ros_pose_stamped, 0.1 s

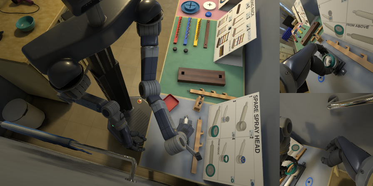R 390 -157 157, 61 45 -65, 59 -81 0, 17, tips 15 24 124, 15 69 126, 6 43 74, -10 40 67, -22 39 59. L 508 37 79, 1 0 -100, 14 -99 0, 52, tips 15 -12 124, 24 -79 125, 7 -80 125, -10 -42 56, -22 -42 51. Base. Camera 531 -224 1009, -37 26 -89, 69 72 -8
right_pose: {position: {x: 0.3904, y: -0.1569, z: 0.1571}, orientation: {x: -0.863, y: -0.280, z: -0.399, w: 0.132}}
right_gripper: {position: 0.0172}
right_thumb: {thumb_x: 0.0151, thumb_y: 0.0242, thumb_z: 0.1241}
right_index: {index_x: 0.0151, index_y: 0.0693, index_z: 0.1258}
right_middle: {middle_x: 0.0061, middle_y: 0.0434, middle_z: 0.0745}
right_ring: {ring_x: -0.0099, ring_y: 0.0401, ring_z: 0.0665}
right_little: {little_x: -0.0215, little_y: 0.0391, little_z: 0.0594}
left_pose: {position: {x: 0.5082, y: 0.0367, z: 0.0785}, orientation: {x: -0.998, y: -0.068, z: -0.004, w: 0.000}}
left_gripper: {position: 0.0518}
left_thumb: {thumb_x: 0.0151, thumb_y: -0.0123, thumb_z: 0.1241}
left_index: {index_x: 0.0245, index_y: -0.0786, index_z: 0.1251}
left_middle: {middle_x: 0.0068, middle_y: -0.0796, middle_z: 0.1250}
left_ring: {ring_x: -0.0104, ring_y: -0.0420, ring_z: 0.0560}
left_little: {little_x: -0.0220, little_y: -0.0419, little_z: 0.0507}
base: {forward: 0.0000, left: 0.0000, turn_left: 0.000}

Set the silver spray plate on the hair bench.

right_pose: {position: {x: 0.4061, y: -0.1313, z: 0.1454}, orientation: {x: -0.853, y: -0.310, z: -0.394, w: 0.146}}
right_gripper: {position: 0.0049}
right_thumb: {thumb_x: 0.0160, thumb_y: 0.0362, thumb_z: 0.1221}
right_index: {index_x: 0.0171, index_y: 0.0563, index_z: 0.1228}
right_middle: {middle_x: 0.0061, middle_y: 0.0435, middle_z: 0.0725}
right_ring: {ring_x: -0.0099, ring_y: 0.0401, ring_z: 0.0645}
right_little: {little_x: -0.0215, little_y: 0.0391, little_z: 0.0584}
left_pose: {position: {x: 0.5017, y: 0.0573, z: 0.1049}, orientation: {x: -0.998, y: -0.064, z: -0.025, w: -0.002}}
left_gripper: {position: 0.0372}
left_thumb: {thumb_x: 0.0167, thumb_y: -0.0304, thumb_z: 0.1215}
left_index: {index_x: 0.0232, index_y: -0.0689, index_z: 0.1237}
left_middle: {middle_x: 0.0067, middle_y: -0.0709, middle_z: 0.1231}
left_ring: {ring_x: -0.0106, ring_y: -0.0422, ring_z: 0.0559}
left_little: {little_x: -0.0214, little_y: -0.0411, little_z: 0.0510}
base: {forward: 0.0001, left: 0.0000, turn_left: 0.000}
